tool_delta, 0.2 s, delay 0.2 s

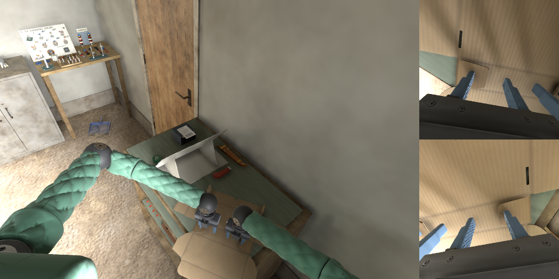R 163 1096 508, -5 100 1, 93 5 -38, 60. L 35 1097 559, 4 100 -2, 93 -5 -37, 60. Base. Camera 1135, 3 68 73, 100 -4 0

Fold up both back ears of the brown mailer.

R500519465500500500504 L500482465500500500504 B500500500
